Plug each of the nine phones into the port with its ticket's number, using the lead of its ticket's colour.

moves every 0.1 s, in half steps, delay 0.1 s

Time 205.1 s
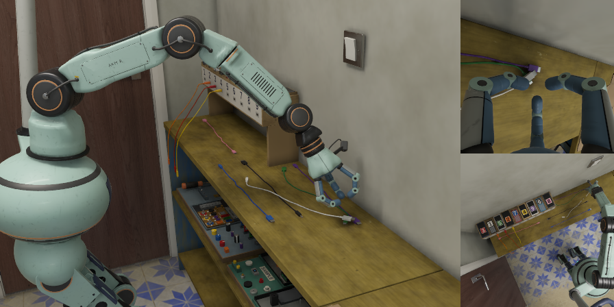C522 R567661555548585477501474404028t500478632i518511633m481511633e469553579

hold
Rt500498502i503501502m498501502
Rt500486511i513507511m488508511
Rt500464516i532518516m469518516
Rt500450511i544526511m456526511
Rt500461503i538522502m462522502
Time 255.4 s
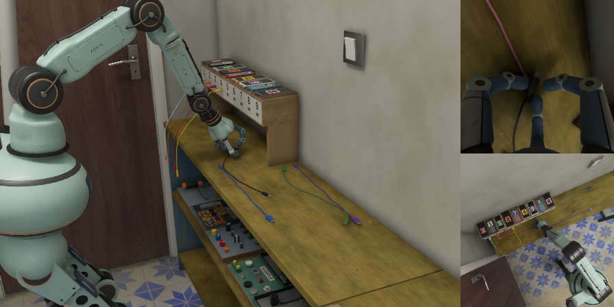C522 R496673685546585527581473447028t500477632i517510632m481512633e434544641

hold
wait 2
R500498500
R500492498
R494482494
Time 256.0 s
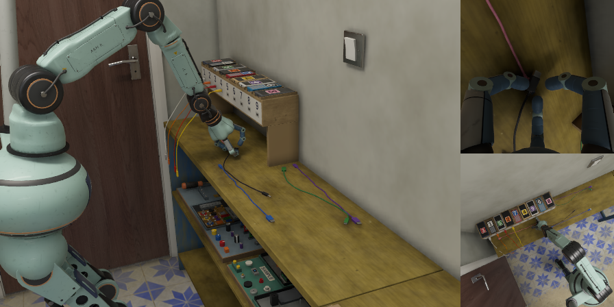C522 R496673685546585527581473447028t500478632i519511632m481512633e434543641

R483472491
R473462488
R465456484
R465460484
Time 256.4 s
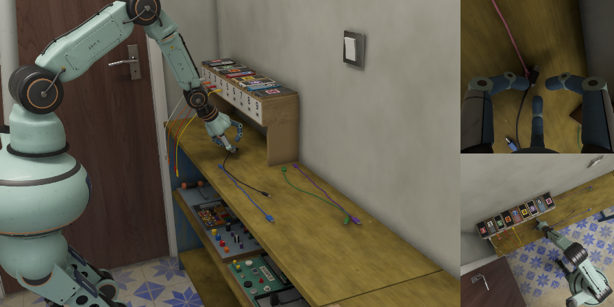C522 R492666683546584527581473447028t500478632i519511632m481512633e429535639

R471472488
R484486493
R494496496
hold
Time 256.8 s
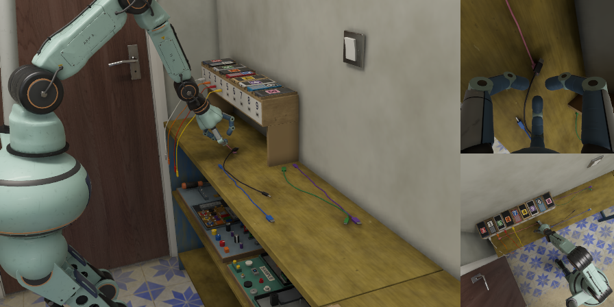C522 R487661681546584527581473447028t500478632i519511632m481512633e427530637

hold
Ri501500501
Rt500493506i506504506m494503506
Rt500476514i522513515m478512515
Rt500458515i537521515m463521515
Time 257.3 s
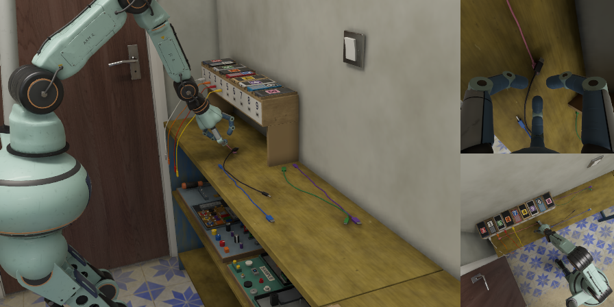C522 R487661681546585527581473447046t500469640i527516640m473516640e427530637

Rt500455508i543524507m457524507
Rt500466500i528516500m472516500
Rt500481497i516510497m484509497
hold
